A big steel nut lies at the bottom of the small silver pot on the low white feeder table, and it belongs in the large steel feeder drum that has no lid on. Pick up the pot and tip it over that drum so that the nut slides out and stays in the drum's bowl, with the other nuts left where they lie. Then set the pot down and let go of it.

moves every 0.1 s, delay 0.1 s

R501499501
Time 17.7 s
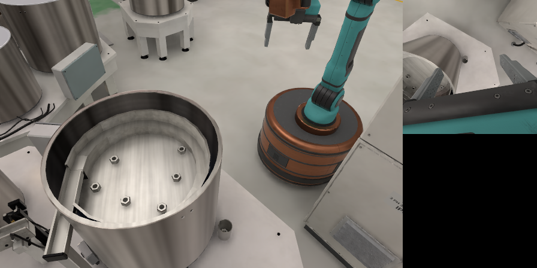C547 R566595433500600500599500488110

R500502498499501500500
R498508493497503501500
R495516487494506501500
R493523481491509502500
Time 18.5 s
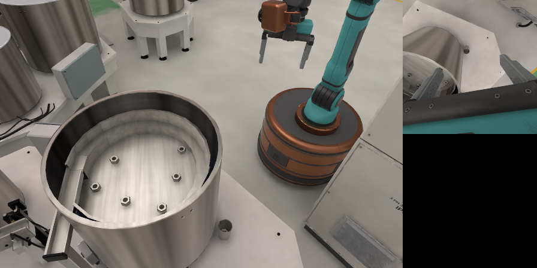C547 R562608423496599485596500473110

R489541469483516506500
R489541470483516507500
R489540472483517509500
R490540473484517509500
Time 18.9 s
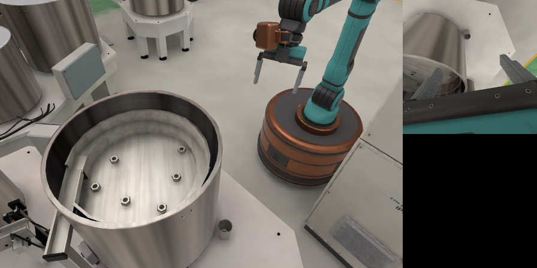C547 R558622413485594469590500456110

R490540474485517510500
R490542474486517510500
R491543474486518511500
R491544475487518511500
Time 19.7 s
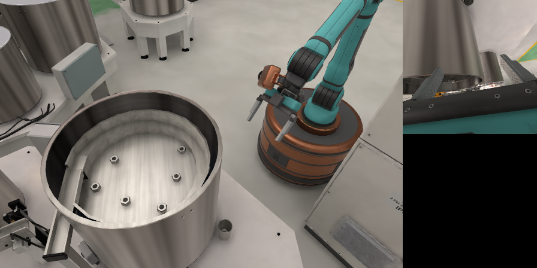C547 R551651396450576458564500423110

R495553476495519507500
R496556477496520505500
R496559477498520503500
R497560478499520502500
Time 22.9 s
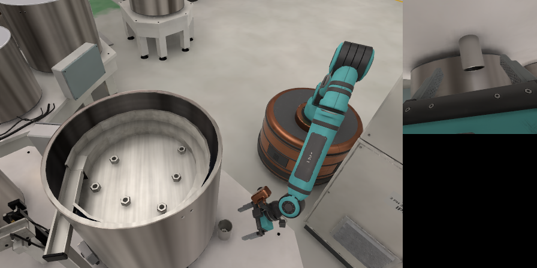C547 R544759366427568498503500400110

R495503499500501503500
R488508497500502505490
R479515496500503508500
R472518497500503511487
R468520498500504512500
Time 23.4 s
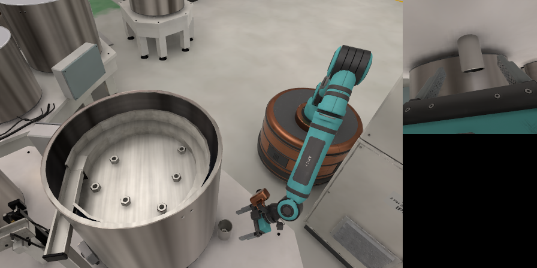C547 R541762366424565499501500400100

R468520500500504513493
R470518501500503511500
R474515502500503510500
R480511502
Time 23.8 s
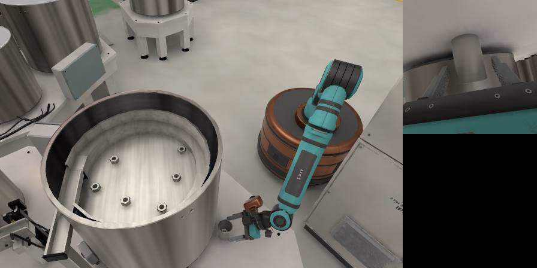C547 R530769365416555503497500400080

R486508501
R492504500
hold
hold
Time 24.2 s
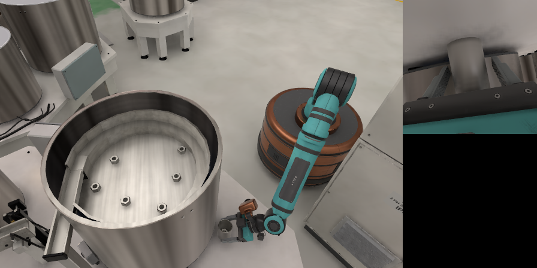C547 R524773365414550504495500400080

R500498501500500500460
R500498501500500500460
R500498501500500500460
R501498500500500500490
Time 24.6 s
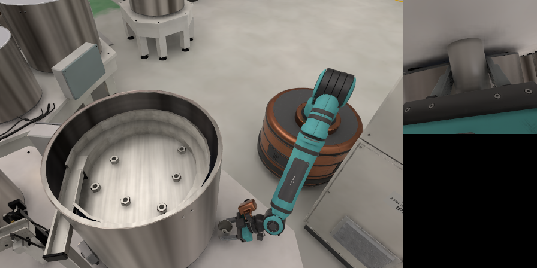C547 R524773365414550504495500400059

R501498500500500500490
R501498500500500500490
hold
hold
hold
R500498501
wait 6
R503489500
R506480500
R511465499
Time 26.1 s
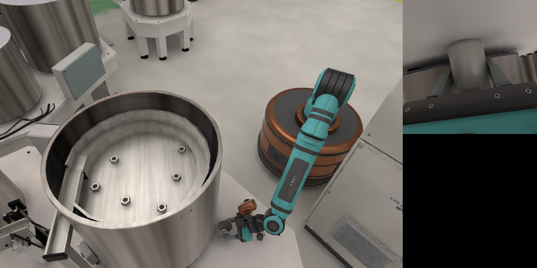C547 R524773365414550504495500400059

R515455500
R518442501
R519434504
R519428505
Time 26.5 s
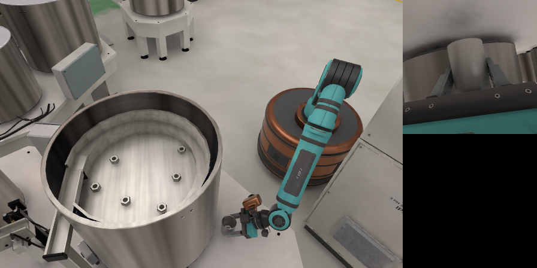C547 R528760365414550504495500400059

R519427507
R519428508499502497500
R518428508497504493500
R517429508496506488500
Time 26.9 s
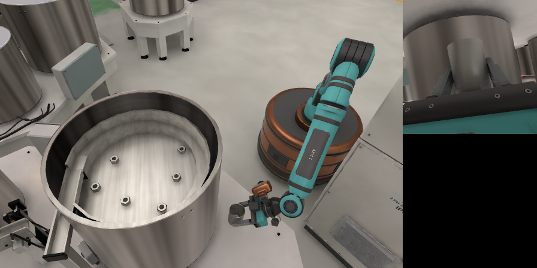C547 R534738367414551505495500400059

R516431507495507485500
R515434506494508482500
R514436506493509481500
R512437505492510481500
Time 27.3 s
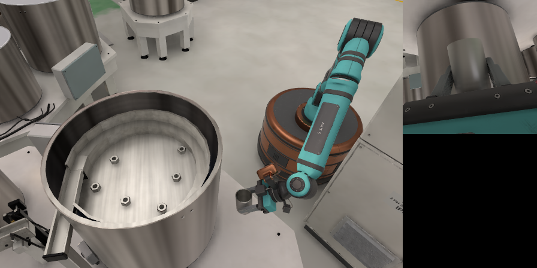C547 R540713370425566508486496401059

R510438505492511481500
R508438505491511481500
R505437505491511481500
R502435506490511482500
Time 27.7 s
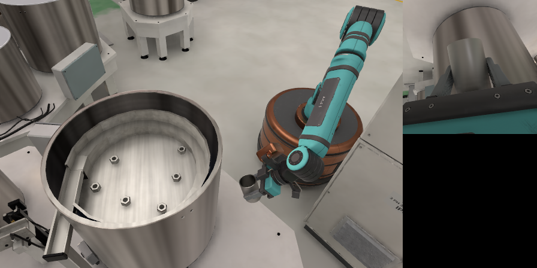C547 R543694372443581510472492404059

R499434506490512483500
R496435507489512483500
R493435506489513484500
R488436507489513485500
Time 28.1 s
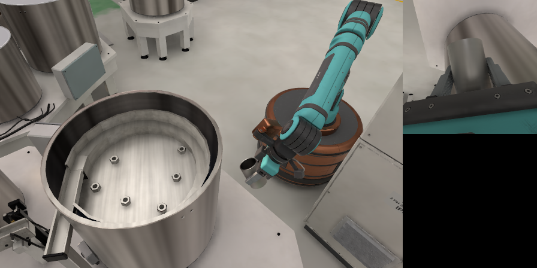C547 R543673373461592506458488410059

R483438506489514485500
R477441507488515486500
R472444507487515487500
R466450507487514488500
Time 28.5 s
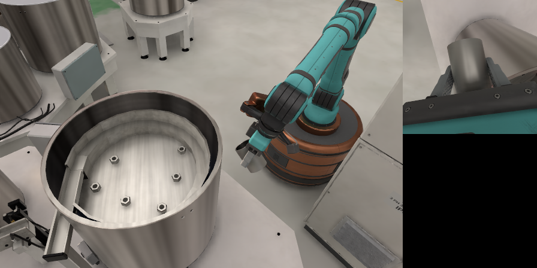C547 R538656375476597500444486418059

R462457506488513489500
R460468504489512491500
R461477503491511492500
R466485502492509494500
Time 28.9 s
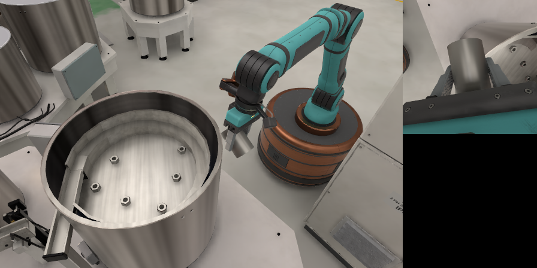C547 R526641377488599489430484430059

R472491501494507496500
R483494501495504498500
R492496501
hold
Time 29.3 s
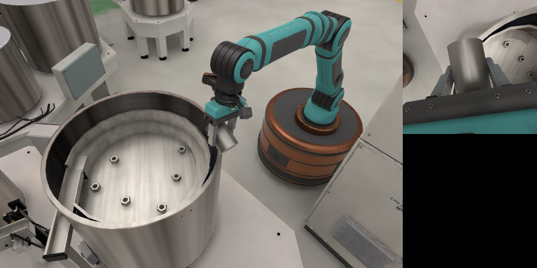C547 R516638377493598482423483438059

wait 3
R501497501
hold
R502497501
hold
hold
R492498500498503498500
R482499499496505497500
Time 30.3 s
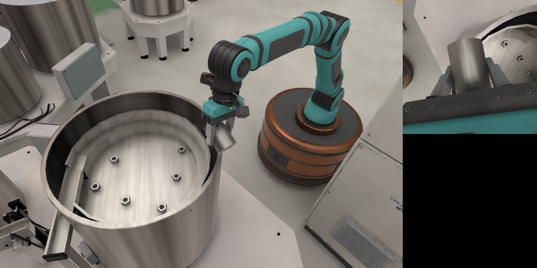C547 R515638377493598481423482439059

R468503498493508495500
R459508498490510494500
R452514497488513494500
R448520495486514494500
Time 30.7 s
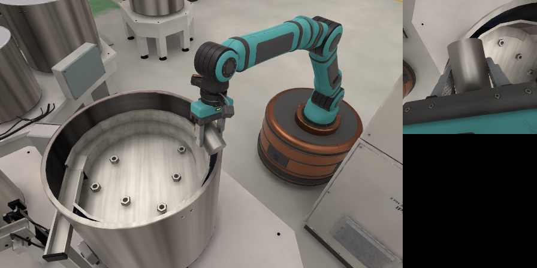C547 R506640376496597476418483446059

R446526494486516495500
R446530493486516495500
R448534493487517496500
R449537493487517497500
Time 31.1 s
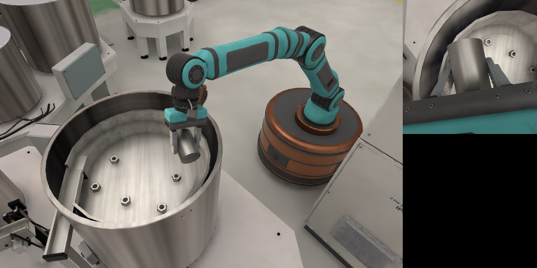C547 R489648374497592462409482464059

R451540493487517498500
R453543493487517498500
R455544493486515498500
R457543493485513499500
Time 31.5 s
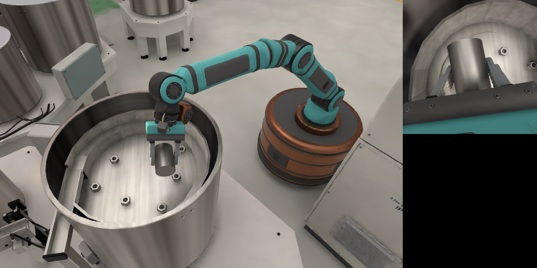C547 R470664370490585449403481487059

R462541493485511500500
R466538493486509500500
R471532494487507500500
R475528493487505500500
